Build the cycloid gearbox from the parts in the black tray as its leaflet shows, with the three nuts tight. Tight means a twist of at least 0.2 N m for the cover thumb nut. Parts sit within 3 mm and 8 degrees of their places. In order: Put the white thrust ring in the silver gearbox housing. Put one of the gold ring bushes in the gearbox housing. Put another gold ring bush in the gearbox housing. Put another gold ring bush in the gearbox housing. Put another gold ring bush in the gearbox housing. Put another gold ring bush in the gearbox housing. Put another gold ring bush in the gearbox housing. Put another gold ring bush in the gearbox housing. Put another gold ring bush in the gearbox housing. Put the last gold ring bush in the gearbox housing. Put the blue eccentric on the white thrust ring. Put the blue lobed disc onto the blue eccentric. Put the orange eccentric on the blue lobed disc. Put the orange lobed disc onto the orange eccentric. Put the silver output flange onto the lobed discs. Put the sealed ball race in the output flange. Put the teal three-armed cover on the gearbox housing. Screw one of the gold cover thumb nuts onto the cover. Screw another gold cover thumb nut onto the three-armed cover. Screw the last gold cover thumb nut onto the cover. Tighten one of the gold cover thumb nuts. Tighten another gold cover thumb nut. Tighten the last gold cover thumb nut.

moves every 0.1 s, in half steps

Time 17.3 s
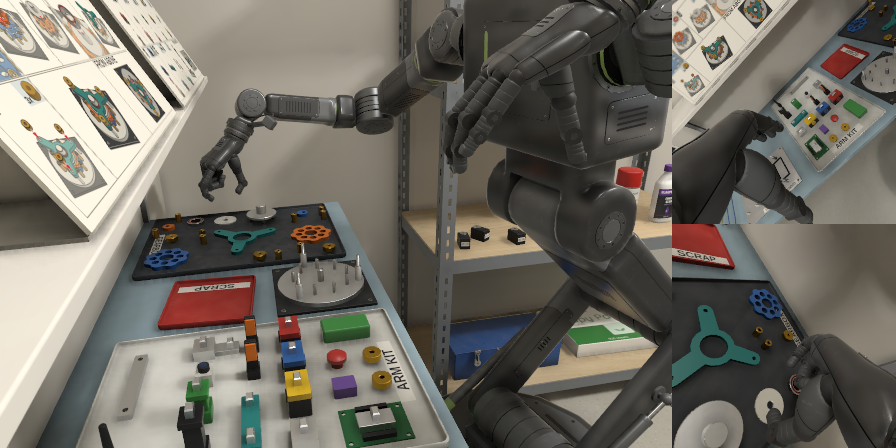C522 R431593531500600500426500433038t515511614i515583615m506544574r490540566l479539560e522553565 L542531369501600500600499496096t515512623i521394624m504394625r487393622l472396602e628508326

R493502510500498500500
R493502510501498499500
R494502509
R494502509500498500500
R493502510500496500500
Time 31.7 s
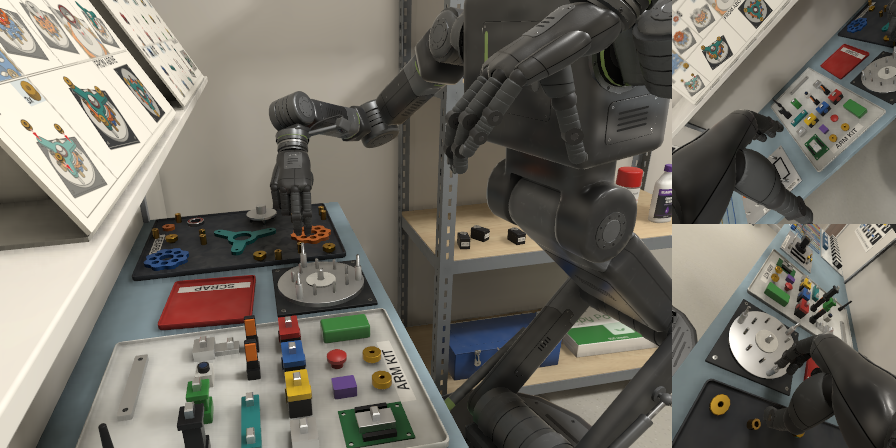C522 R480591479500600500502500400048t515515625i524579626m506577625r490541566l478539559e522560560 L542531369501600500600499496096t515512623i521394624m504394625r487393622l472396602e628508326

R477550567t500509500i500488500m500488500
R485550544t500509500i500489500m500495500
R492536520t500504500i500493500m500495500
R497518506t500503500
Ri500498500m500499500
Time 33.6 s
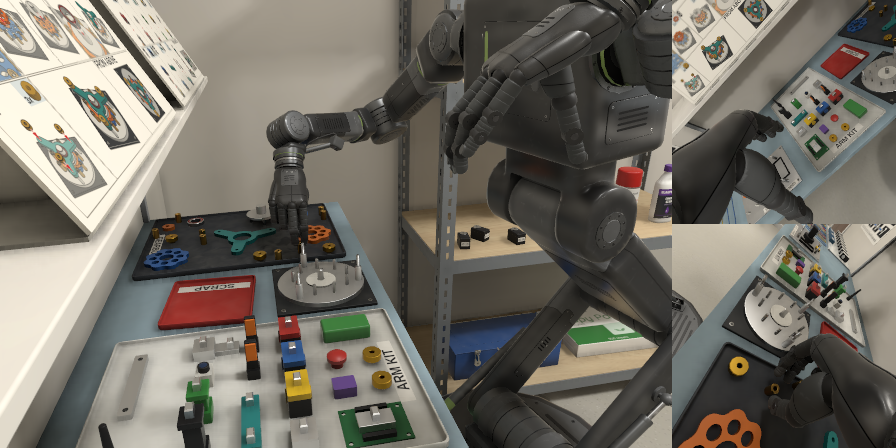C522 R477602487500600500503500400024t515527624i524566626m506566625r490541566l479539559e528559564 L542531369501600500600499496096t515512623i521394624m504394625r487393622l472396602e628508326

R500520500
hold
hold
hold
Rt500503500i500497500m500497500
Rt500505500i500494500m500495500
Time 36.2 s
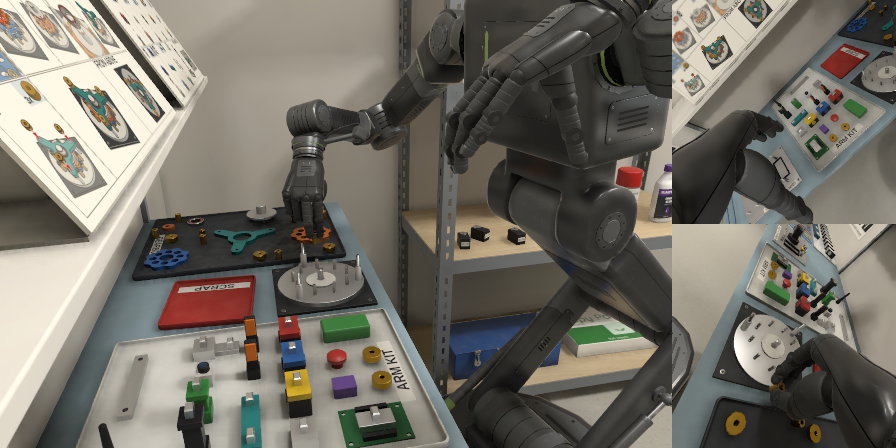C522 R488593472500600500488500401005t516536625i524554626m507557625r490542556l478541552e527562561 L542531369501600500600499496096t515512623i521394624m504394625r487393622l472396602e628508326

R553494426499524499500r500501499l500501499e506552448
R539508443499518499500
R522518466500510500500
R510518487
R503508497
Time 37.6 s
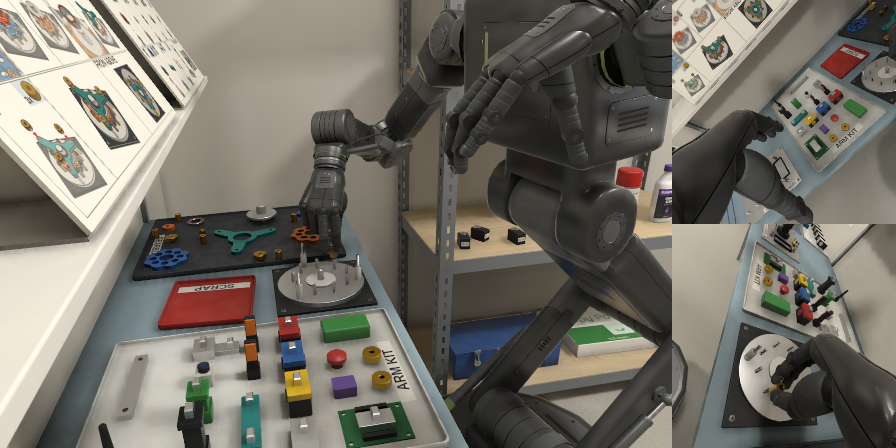C522 R495596462500600500478500403005t516536625i524554626m507557625r490543556l478542551e529571553 L542531369501600500600499496096t515512623i521394624m504394625r487393622l472396602e627508326

R500500497
R499502496
R500506497
R499510499
R499512501
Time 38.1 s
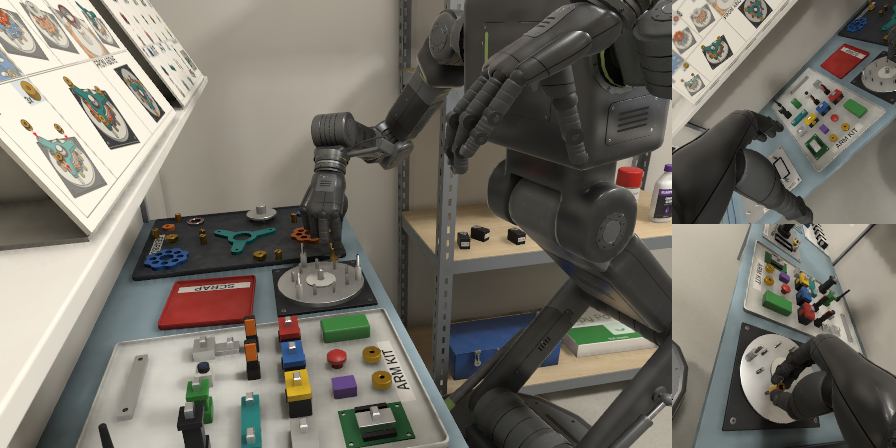C522 R495597461500600500478500403005t516536625i524554626m507557625r490543556l478542551e530571552 L542531369501600500600499496096t515512623i521394624m504394625r487393622l472396602e627508326

R499510501
R499510501
R499512501
R500512500
R499510499
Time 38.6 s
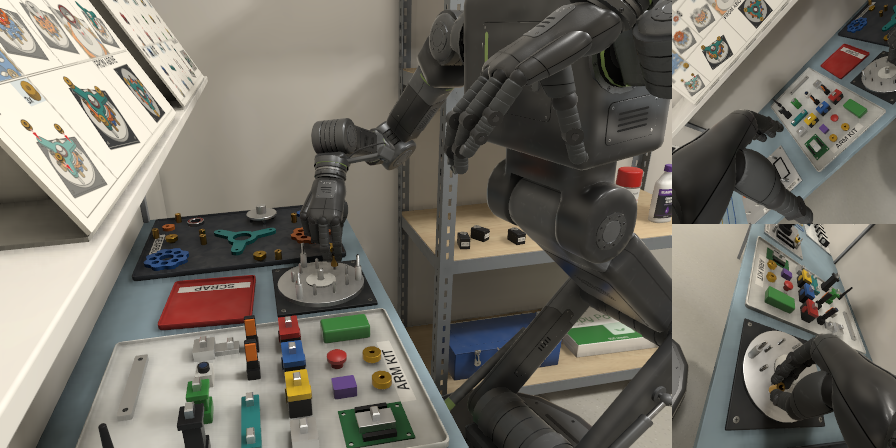C522 R495600462500600500478500403005t516536625i524554626m507557625r490543556l478542551e531572553 L542531369501600500600499496096t515512623i521394624m504394625r487393622l472396602e627508326

R499510499
R499510501t500512496i499496499
R499510501
R497508500
hold
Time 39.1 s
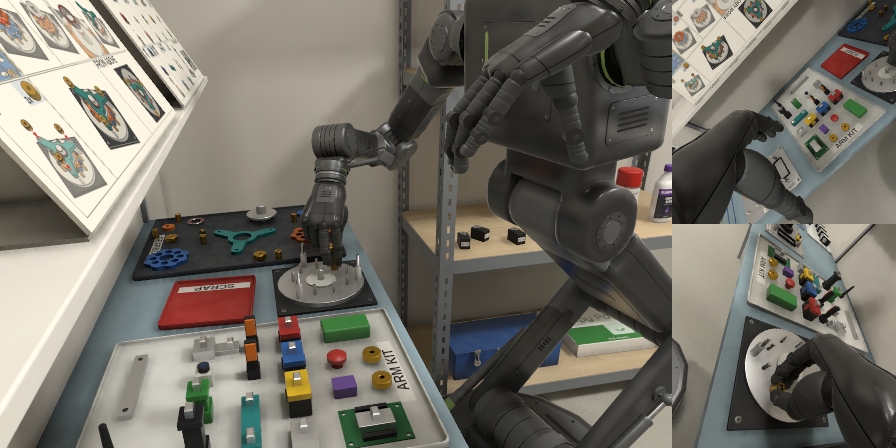C522 R495602462500600500478500403005t516535625i524554626m507556625r490543556l478542551e532572553 L542531369501600500600499496096t515512623i521394624m504394625r487393622l472396602e627508326

R499498501
hold
R497500500
hold
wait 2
R499500499t499508497i499497498m499496498
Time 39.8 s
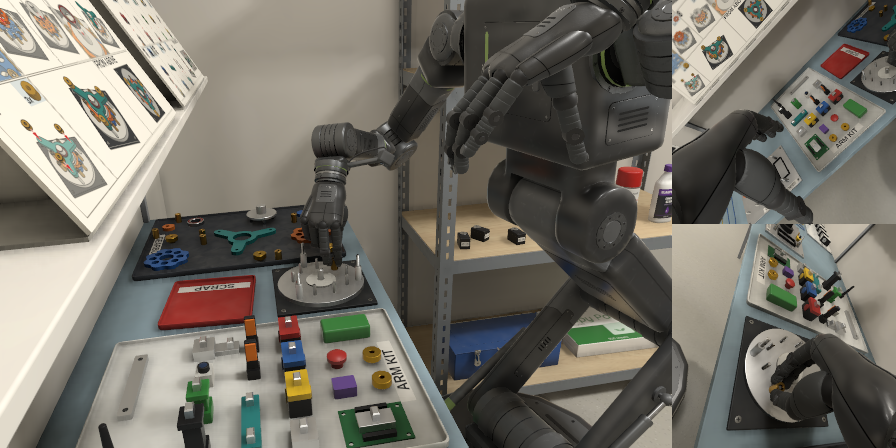C522 R495602462500600500478500403005t516536624i524554626m507556625r490543556l478542551e532572553 L542531369501600500600499496096t515512623i521394624m504394625r487393622l472396602e627508326

R499498499t500502499i500499499m500499499
R499496499t500499500i500501500m500501500
R499492501t500499500i500502501m501502500
R499480501t500499500i500502500m500502500
R496466501500502500500t500498500i500503500m500502500
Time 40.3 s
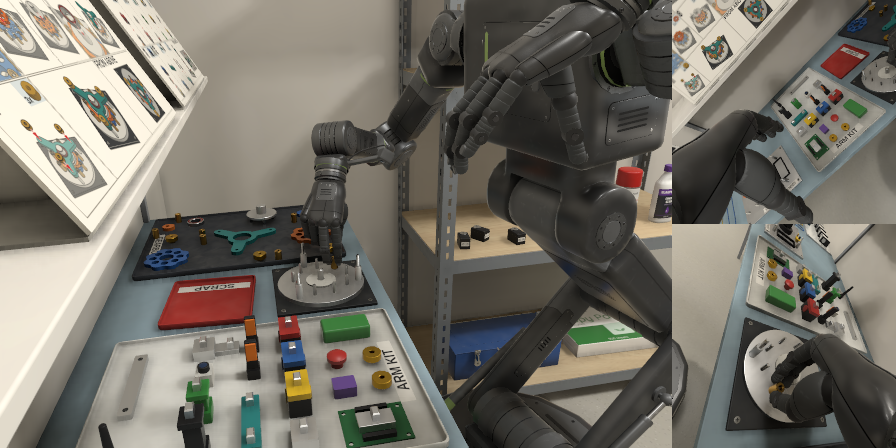C522 R495600462500600500478500403009t516533625i524556626m507559625r490543556l478542551e531572553 L542531369501600500600499496096t515512623i521394624m504394625r487393622l472396602e627508326

R485450507500506500500t500495500i500508500m500506500r500499502l500499501
R468442519500512500500t500494500i500510500m500507500r500499504l500499504
R447450532500520500500t499496500l500499503
R433472541501526499500r500499506l501499505
R423492548501532499500
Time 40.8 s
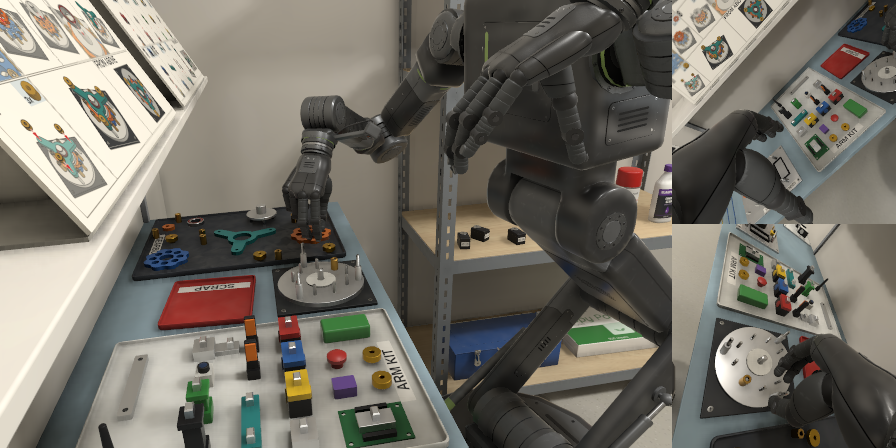C522 R487589466500600500467500405023t515527625i524566626m507566625r490542560l478540554e526568555 L542531369501600500600499496096t515512623i521394624m504394625r487393622l472396602e627508326

R420506548500536500500r500499505l500501503
R422528546500534500500i500499500r500500502l500500502
R431546542500526500500r500500502e517510500
R451552530500518500500
R471546519500510500500l501500501
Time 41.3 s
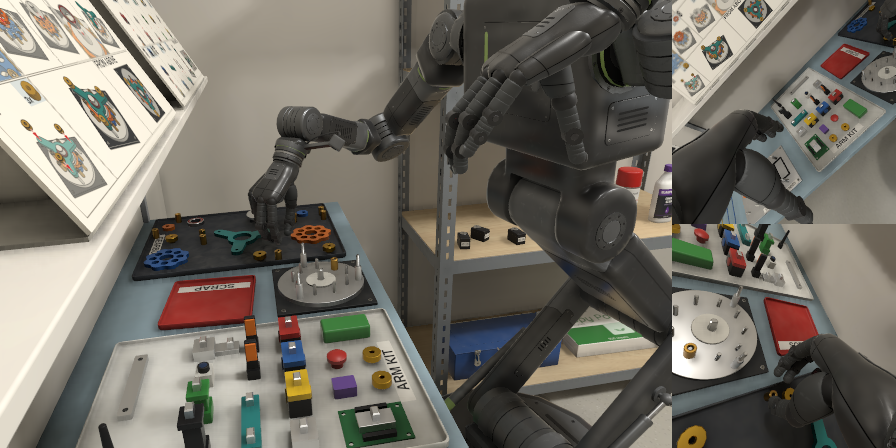C522 R468597478501600500443500418024t515527625i524566626m507566625r490540566l478540559e528568556 L542531369501600500600499496096t515512623i521394624m504394625r487393622l472396602e628508326

R487528507
Rl500499501
hold
hold
hold
R499516499
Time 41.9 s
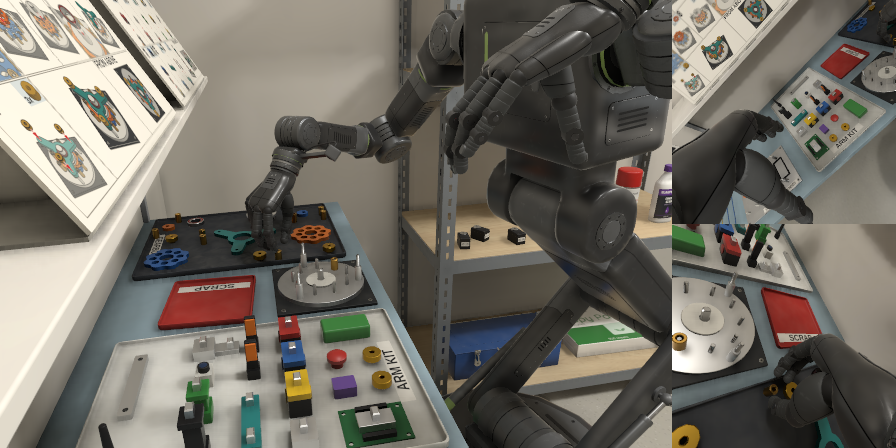C522 R466600479501600500441500419024t515527625i524566626m507566625r490540566l478539560e529569556 L542531369501600500600499496096t515512623i521394624m504394625r487393622l472396602e627508326

R499530499501502501500
R501526499
hold
hold
hold
Rt500506500i500494500m500495500
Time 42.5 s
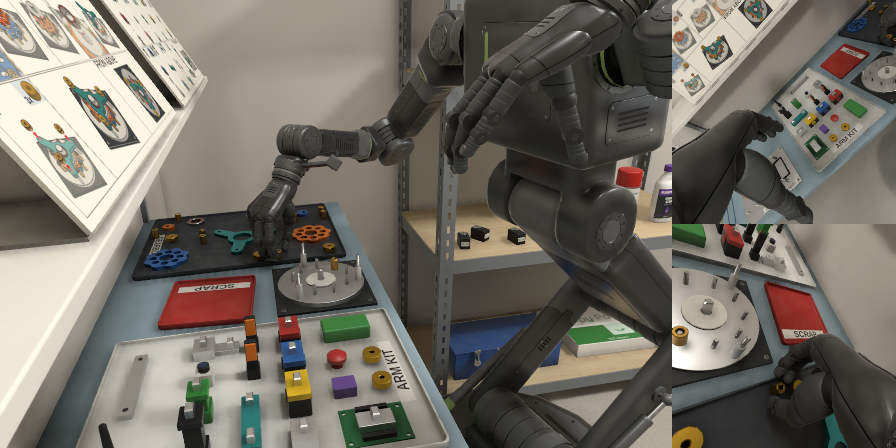C522 R467605478500600500441500419024t515527625i524566626m507566625r490540566l478539560e531570555 L542531369501600500600499496096t515512623i521394624m504394625r487393622l472396602e627508326

hold
Rt500506500i499493500m500495500
R499500501t500505500i499493500m500495500
Rt500505500i500493500m500495500
Rt500505500i500493500m500495500
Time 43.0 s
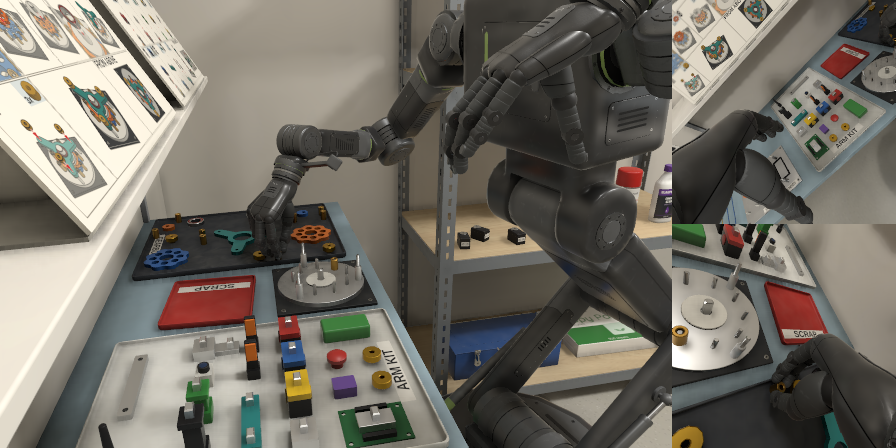C522 R467605479500600500441500419008t515534625i524556626m507559626r490540566l478539560e531570555 L542531369501600500600499496096t515512623i521394624m504394625r487393622l472396602e627508326

Rt500505498i500497498m500498498
Rt501509496i499497497m499497497r500500498l501501498
Rt501513495i499497497m499495497r500500497
Rt501511496l501501497
R499488499i498496499r500500497
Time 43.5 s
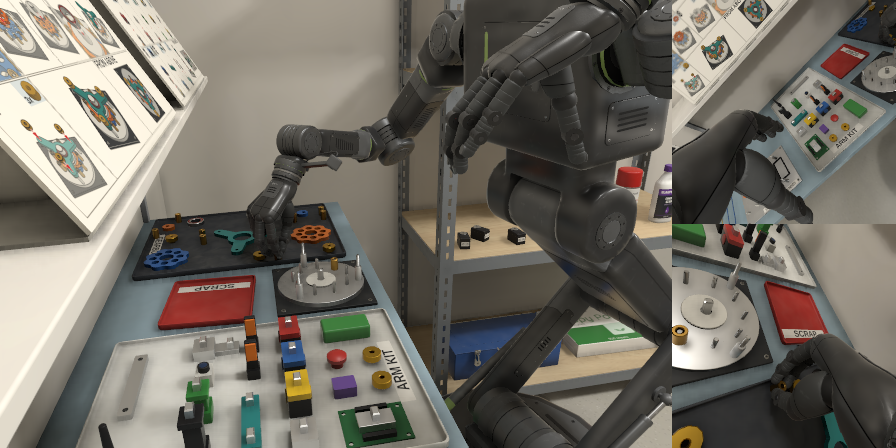C522 R467605479500600500441500419004t515537624i524554625m506559625r490540564l479540557e531570555 L542531369501600500600499496096t515512623i521394624m504394625r487393622l472396602e627508326

R499468499m500494497r500500497l500500498
R503446486500502500500i499495498r500500497l500500498
R512428464500510500500
R520426439500516500500i499495498r500500497l500501498
R526436419500522500500
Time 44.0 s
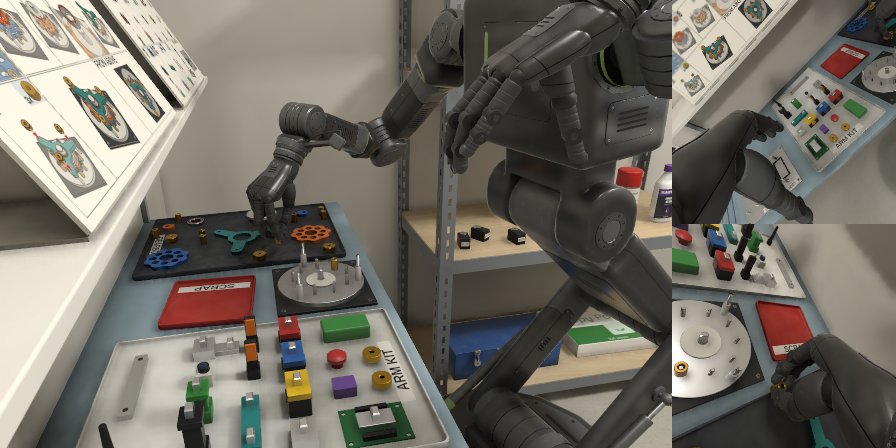C522 R469592472500600500436500423004t516537624i524554625m506558625r491540560l479540554e525570551 L542531369501600500600499496096t515512623i521394624m504394625r487393622l472396602e627508326

R530466409500526500500r499501497l500501498
R530508409500526500500
R524538423500520500500l500501498
R516548452500512500500
R508538477500506500500r500501499
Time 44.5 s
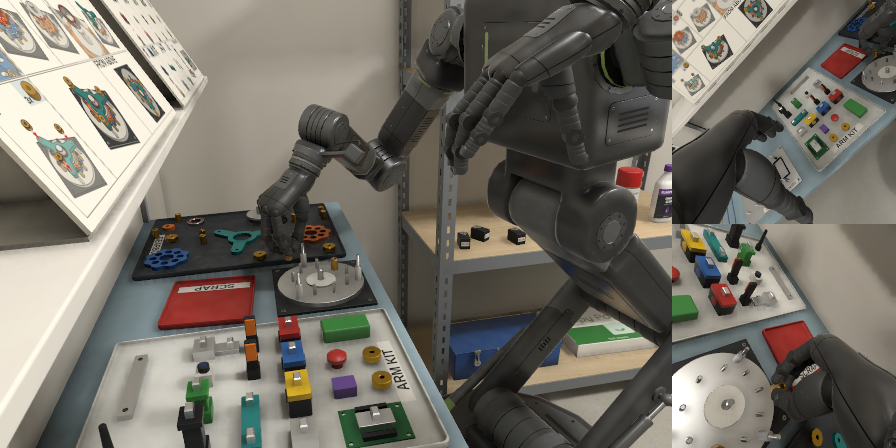C522 R475593452500600501423500436004t516537624i524554625m506558625r490541557l478542551e523579532 L542531369501600500600499496096t515512623i521394624m504394625r487393622l472396602e627508326

R504520493
Rt499509498r500502499
hold
hold
hold
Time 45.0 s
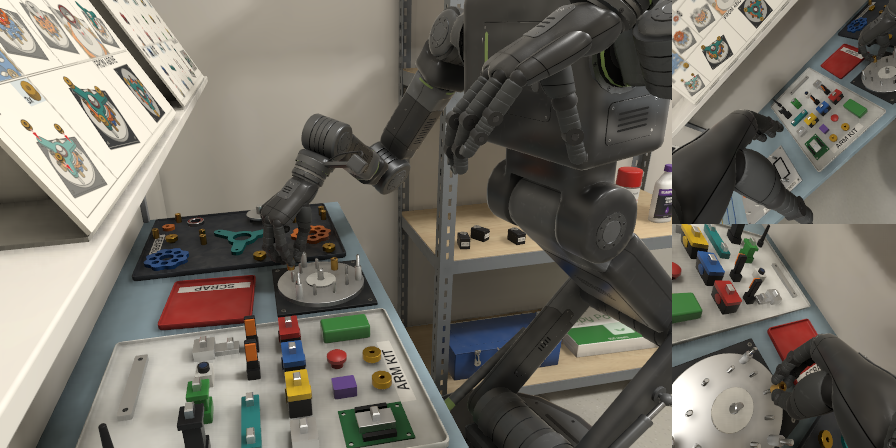C522 R476596451500600501422500437004t515537624i524554625m506558625r490543556l478542551e524580531 L542531369501600500600499496096t515512623i521394624m504394625r487393622l472396602e627508326

R499500501
R499502501
R500506500
R500508500
R500510500
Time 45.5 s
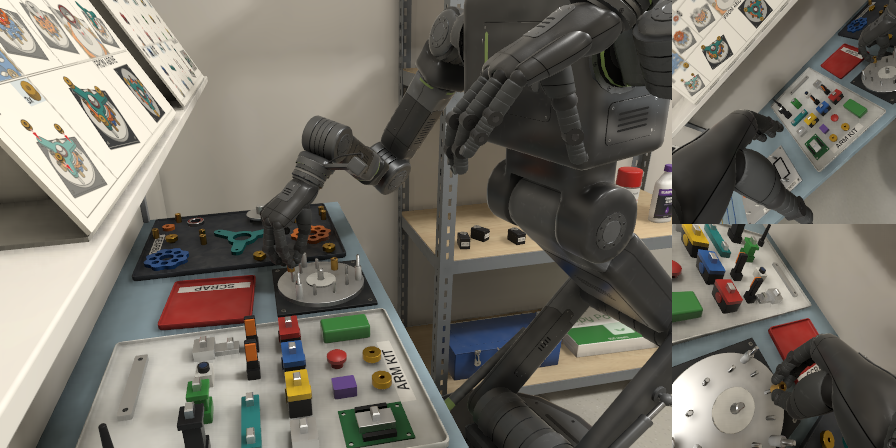C522 R476597451500600501422500437004t515537624i524554625m506558625r490543556l478542551e525580531 L542531369501600500600499496096t515512623i521394624m504394625r487393622l472396602e627508326

R499510501
R500512503
R499500501500500500500
Rt501510496i499497499
hold
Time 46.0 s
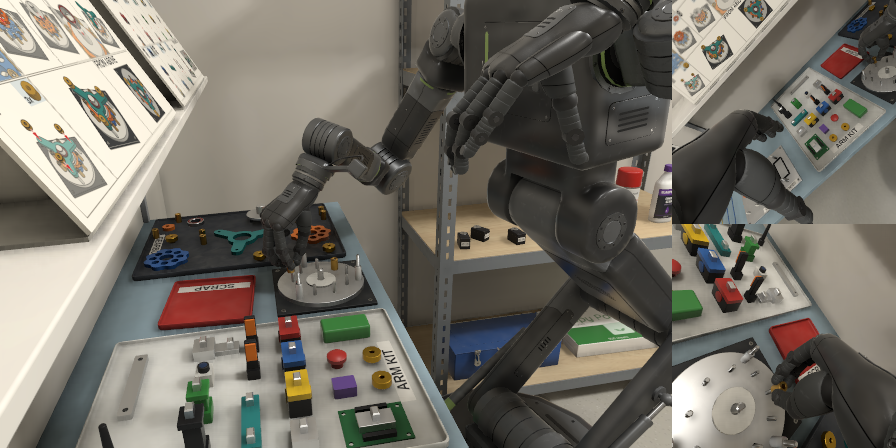C522 R476598451499600500422500437004t514537624i524554625m506559625r490543556l478542551e525580532 L542531369501600500600499496096t515512623i521394624m504394625r487393622l472396602e627508326

hold
hold
hold
hold
R500500503499500499500
R499502504
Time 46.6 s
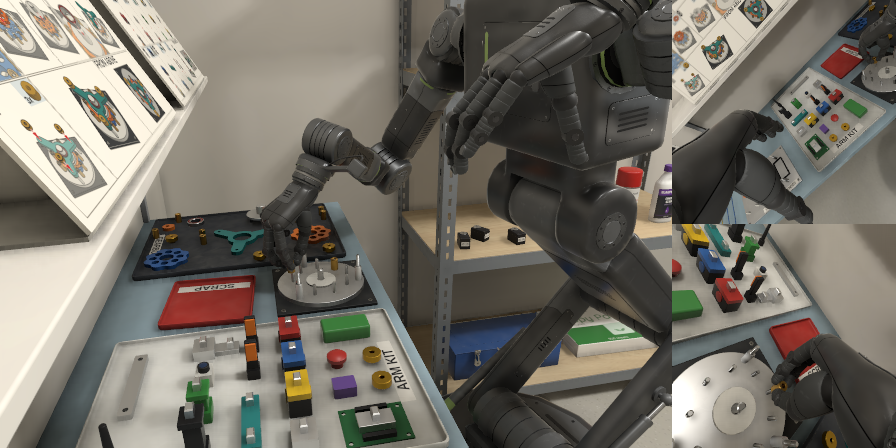C522 R476598451500600500422500437004t515537624i523554625m506559625r490543556l478542551e525580532 L542531369501600500600499496096t515512623i521394624m504394625r487393622l472396602e627508326

R497504503
R497504500
R499506499
hold
R500504500
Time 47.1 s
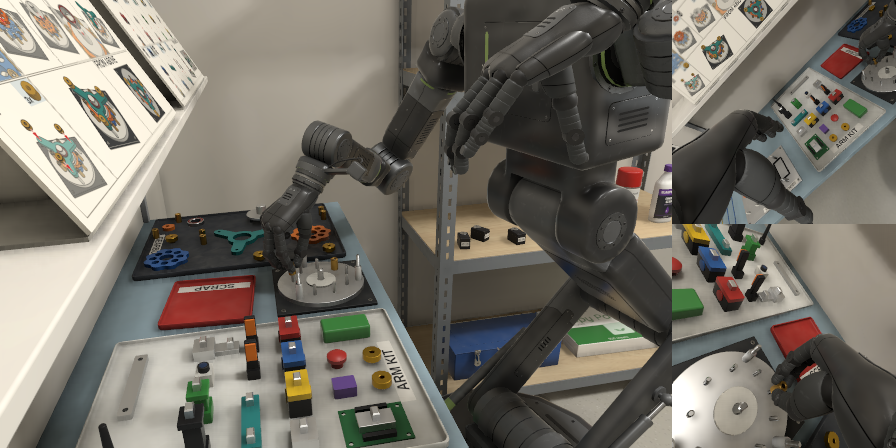C522 R476599451500600500422500437004t515537624i523554625m506559625r490543556l478542551e526580532 L542531369501600500600499496096t515512623i521394624m504394625r487393622l472396602e627508326

R501502501
hold
R500502503
R499502504
R499504504
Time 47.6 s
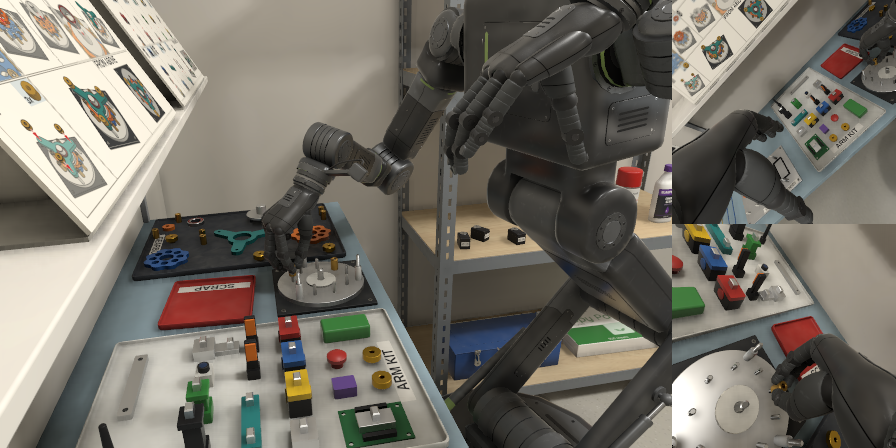C522 R476600451500600500422500437004t515537624i524554625m506559625r490543556l478542551e526581532 L542531369501600500600499496096t515512623i521394624m504394625r487393622l472396602e627508326

R497506503
R496506501
R496506501
R497504500
hold
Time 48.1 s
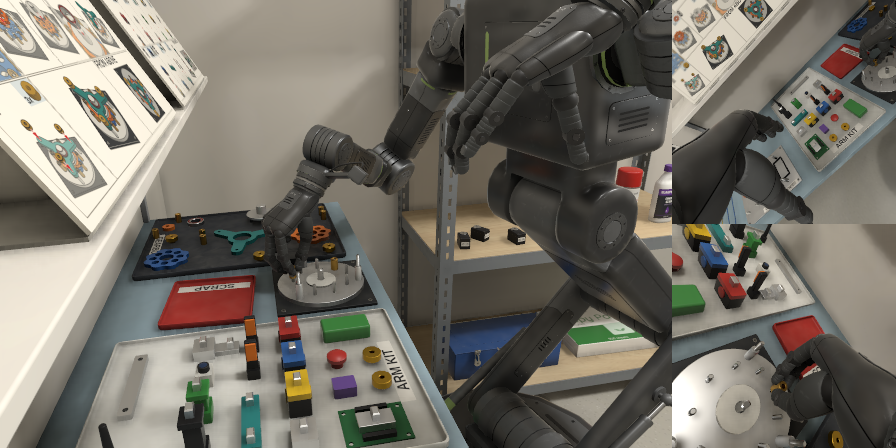C522 R476601451500600500422500437004t515537624i524554625m506558624r490543556l478542551e527581532 L542531369501600500600499496096t515512623i521394624m504394625r487393622l472396602e627508326

hold
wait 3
R497504503
R497508503
R496512501
R497512500
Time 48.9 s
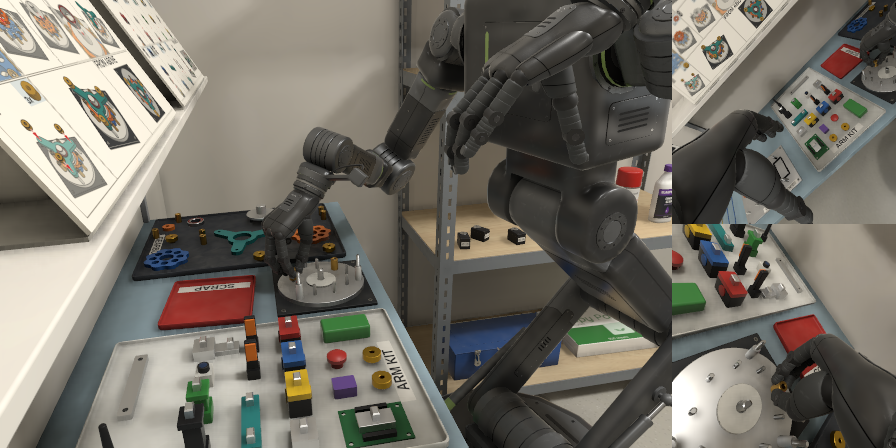C522 R476602451500600500422500437004t515536624i524554625m506558624r490543556l478542551e527581533 L542531369501600500600499496096t515512623i521394624m504394625r487393622l472396602e627508326

hold
R497504503
hold
hold
Rt499510497m500496499
Rt499505499i500498500m500498500
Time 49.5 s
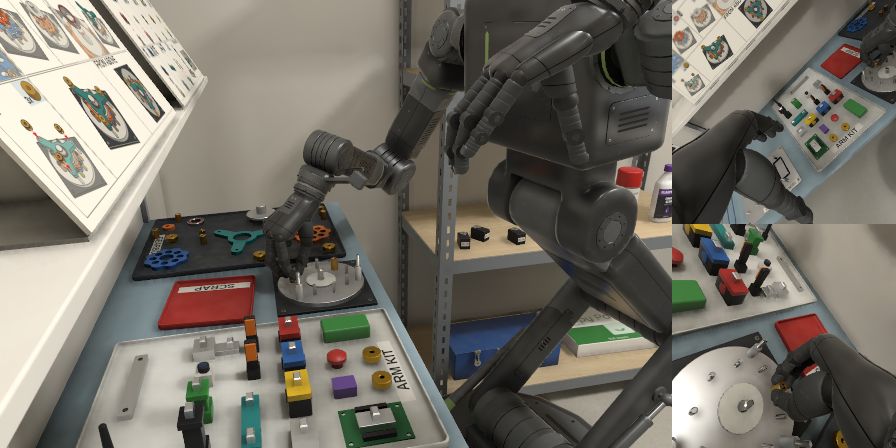C522 R476603451500600500422500437005t515536624i524554625m506558624r490543556l478542551e528581533 L542531369501600500600499496096t515512623i521394624m504394625r487393622l472396602e627508326

R497500500t500499500i500501500m500500499
R497498500m500501500
R499494501t500499500i500502500m500502500
R499478501t500499500i500502500m500503500
R494464506500502500500t500497500i500503500m500504500
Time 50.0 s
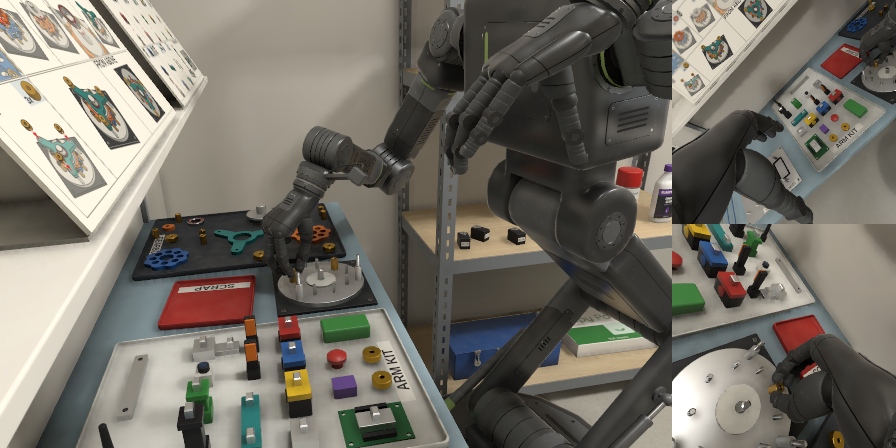C522 R476600451500600500422500437010t515533624i524557625m506560624r490543556l478542551e527581532 L542531369501600500600499496096t515512623i521394624m504394625r487393622l472396602e627508326

R474464524500506500500t500494500i500509500m500506501r500499502l500500502
R450472549500510500500m500504501r500498506l501498505
R429486570500514500500r500499504l500499503
R419496580500516500500m500501500r500497504l500498505
R415502585500518500500i500501500r500498504
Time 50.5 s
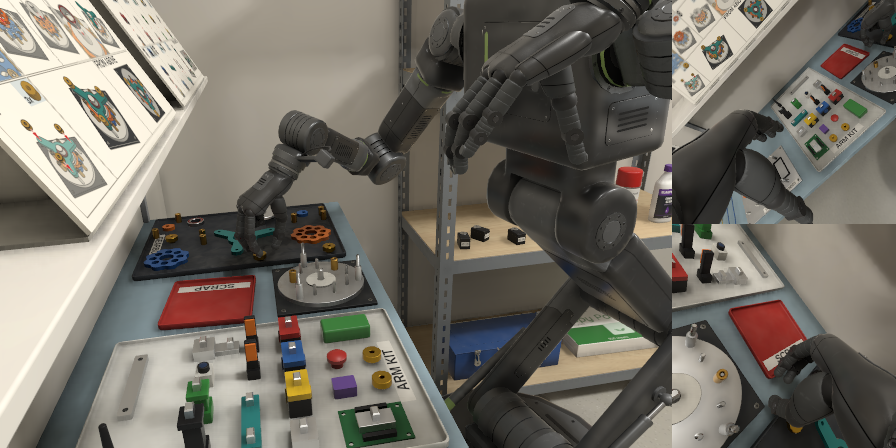C522 R461596466500600500416500446022t515528624i524566625m506565625r490540562l478540557e523576538 L542531369501600500600499496096t515512623i521394624m504394625r487393622l472396602e627508326

R414504583500518500500l501499503
R414504583500518500500l501500502
R415504585500518500500r500501502
R414504586500520500500
R414504583500518500500
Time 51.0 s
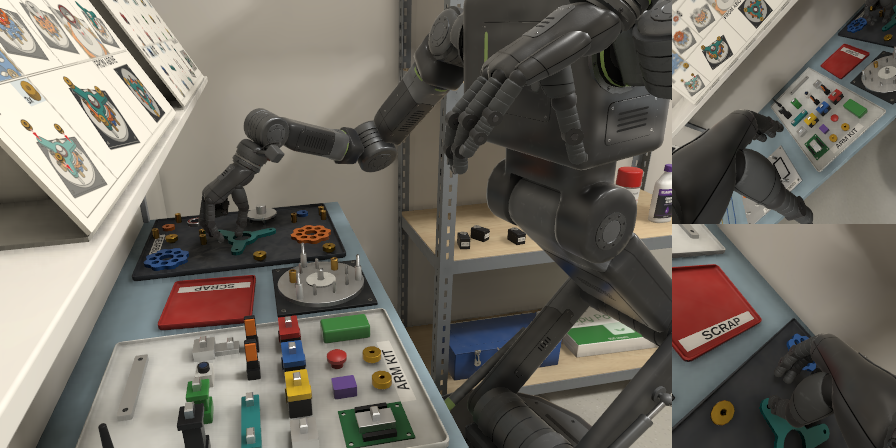C522 R439597487501600500408501460023t515528624i524566625m506566625r490540566l479539559e519571545 L542531369501600500600499496096t515512623i521394624m504394625r487393622l472396602e628508326

R414504583500518500500
R419504580501518501500
R435510565501514501500
R455514546501510501500
R478512523
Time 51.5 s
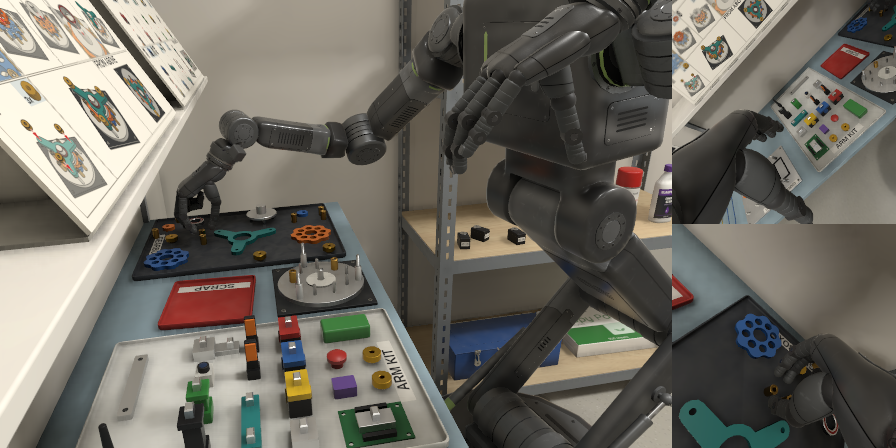C522 R423599503501600500404501471023t515528624i524566625m506566625r490540566l479539559e514566545 L542531369501600500600499496096t515512623i521394624m504394625r487393622l472396602e628508326

hold
hold
hold
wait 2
R501498499
hold
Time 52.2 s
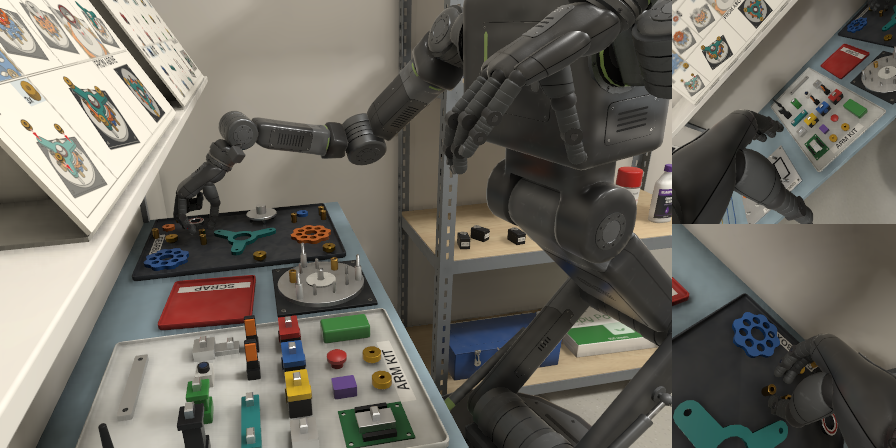C522 R423600503500600500404500471023t515528624i524566625m506566625r490540566l479539559e514566545 L542531369501600500600499496096t515512623i521394624m504394625r487393622l472396602e627508326

hold
hold
R500510497
R501520496497500500500
R503524497
R500520500
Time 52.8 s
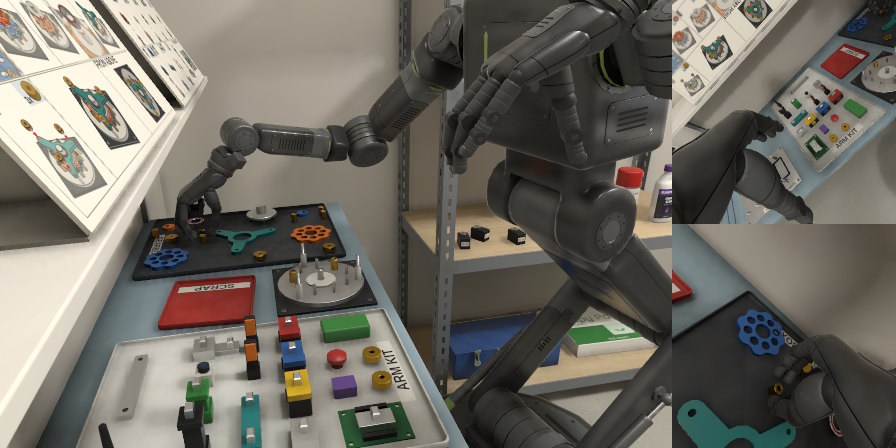C522 R423604503500600499404500471023t515528624i524566625m506566625r490540566l479539559e515567545 L542531369501600500600499496096t515512623i521394624m504394625r487393622l472396602e627508326

R500512500
hold
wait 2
Rt500505500i500495500m500495500
hold
Rt500505500i500495500m500495500
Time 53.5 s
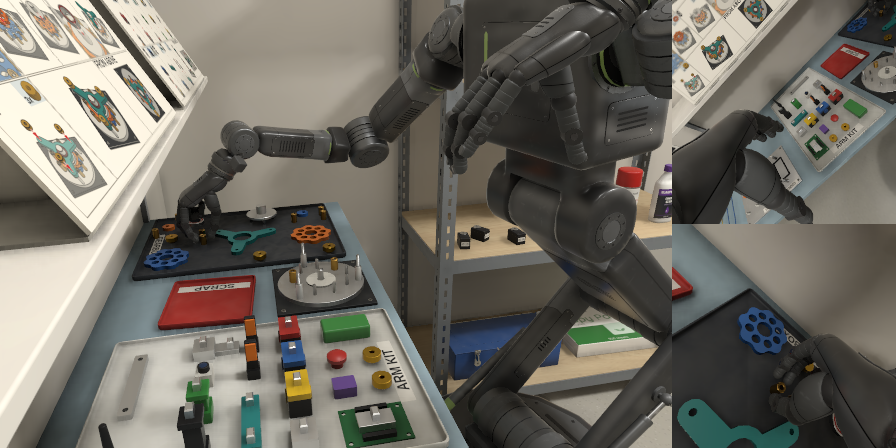C522 R423605503500600499404500471016t515531624i524562625m506562625r490540566l479539559e515568545 L542531369501600500600499496096t515512623i521394624m504394625r487393622l472396602e627508326

Rt500504500i500495500m500495500
Rt500504500i500495500m500495500
Rt500504500i500495500m500495500
Rt499499500i500495500m500501500
Rt499501500i500497500m500499500
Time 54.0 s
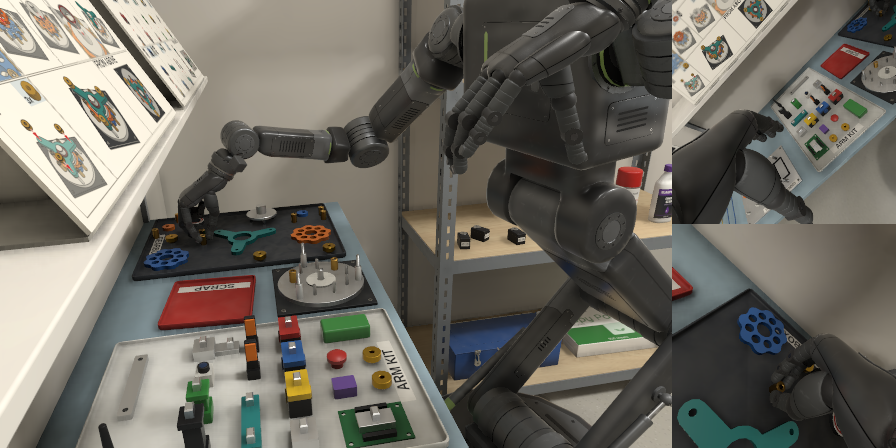C522 R423605503500600499404500471008t515534625i524556626m506558626r490540566l479539559e515568545 L542531369501600500600499496096t515512623i521394624m504394625r487393622l472396602e627508326

Rt500507498i499498499m500497498
Rt501511497i499498499m500495498r500500497l500500497
Rl501500497
Ri499496498m500495498r500500497
Rr500500497l501501498
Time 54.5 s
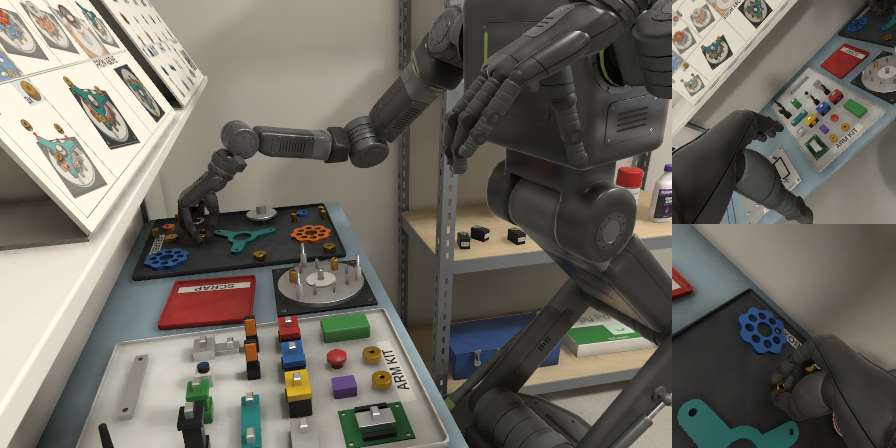C522 R423605503500600499404500471005t515536624i524555626m506557626r490540563l479539557e515568545 L542531369501600500600499496096t515512623i521394624m504394625r487393622l472396602e627508326

Rl500500498
R500488500r500500497l500500498
R500470500i499497499r500500497l500500498
R511452489
R533448466t501509497r500501498l500501498
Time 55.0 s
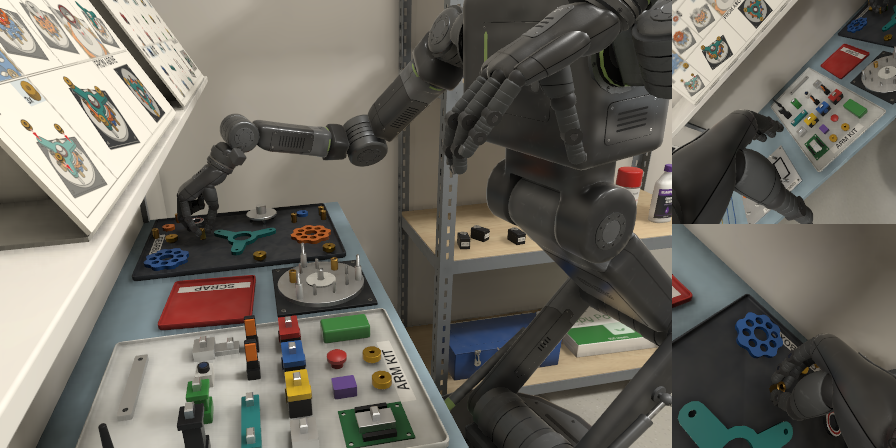C522 R423601502500600499404500472005t515536624i524555625m506557626r490540559l479540554e515567545 L542531369501600500600499496096t515512623i521394624m504394625r487393622l472396602e627508326

R553456443
R568472427
R574482421t501510497i499495498m500494497r499501499l500501499
R575486417t501511496m500493497
R575486417t502512496r500501499l500501499
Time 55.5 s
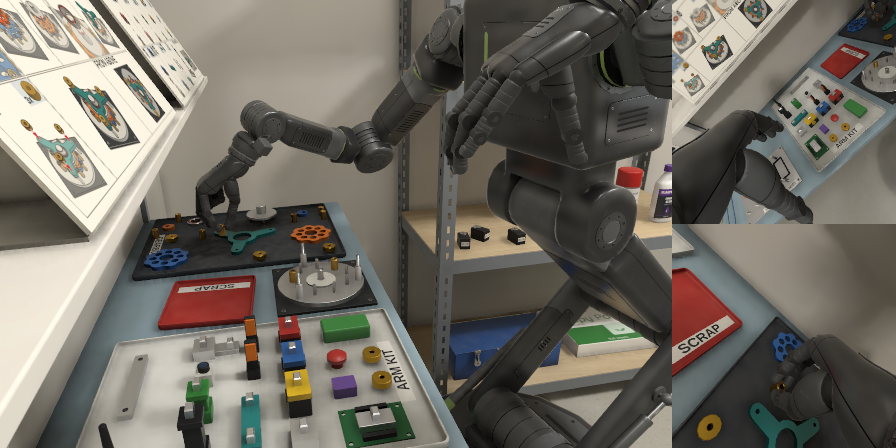C522 R440593484500600499404499472005t515536624i524555625m507557625r490541557l478541552e518571542 L542531369501600500600499496096t515512623i521394624m504394625r487393622l472396602e627508326

R575486417m499493497r500502499
R575486420
R575486420
R574486418
R574486418
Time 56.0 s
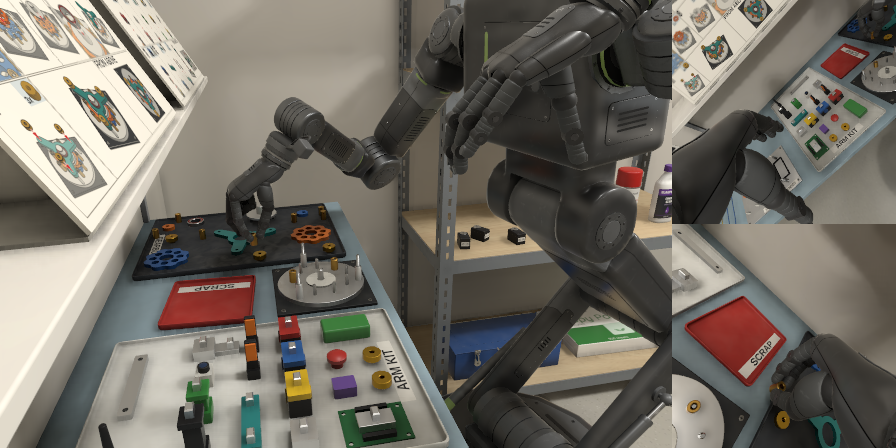C522 R459589463500600499404499472005t516536624i524555625m506557625r490543556l478542551e519578530 L542531369501600500600499496096t515512623i521394624m504394625r487393622l472396602e627508326

R574486418
R577486418
R565498430
R550520445
R531540468t500512496
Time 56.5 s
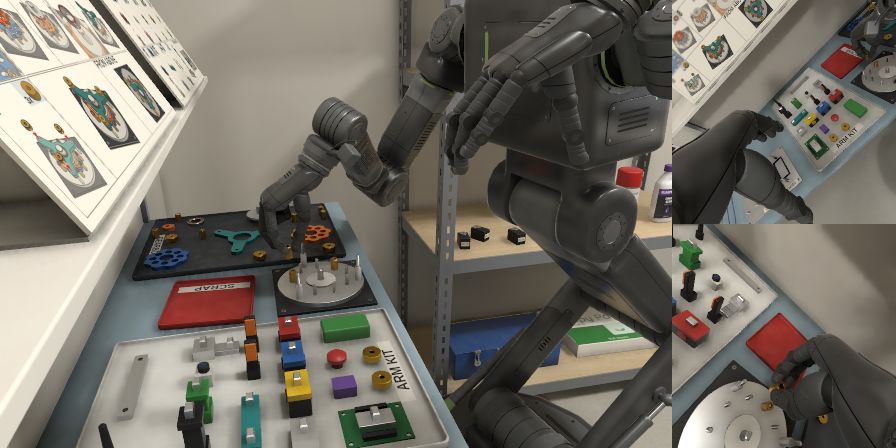C522 R476589444500600499404499472005t516536624i524555625m506557625r490543556l478542551e522582515 L542531369501600500600499496096t515512623i521394624m504394625r487393622l472396602e627508326

R513548487t499510497m500494498
R501540499t499508498i499496499m500495498
hold
Ri499497499
hold
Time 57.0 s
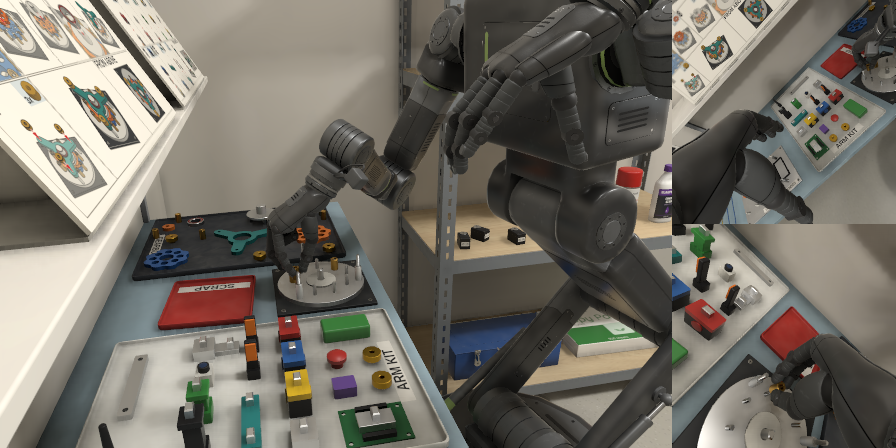C522 R478596443500600499404500471005t515536624i524555625m506557626r490543556l478542551e526584516 L542531369501600500600499496096t515512623i521394624m504394625r487393622l472396602e627508326

hold
R499500501
hold
R500500503
R500502506
R500506506
R500508503
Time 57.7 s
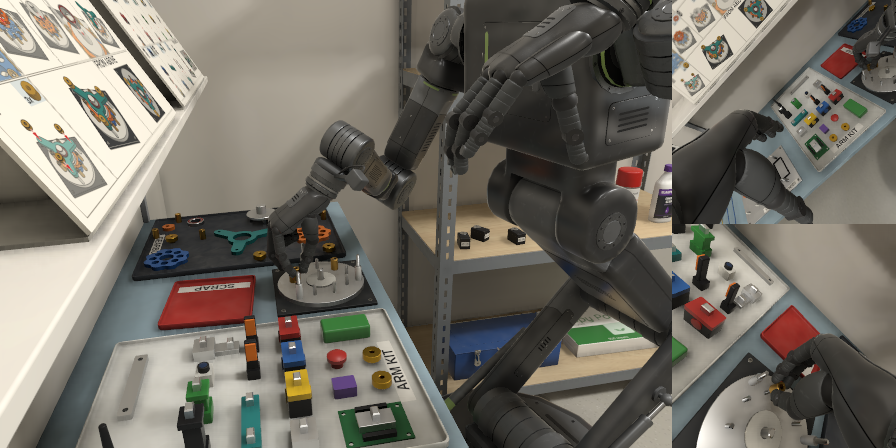C522 R478597443500600499404500471005t515536625i524555625m506557626r490543556l478542551e526584517 L542531369501600500600499496096t515512623i521394624m504394625r487393622l472396602e627508326

R501510501
R500510500
R499510501
R499510501
R499510501
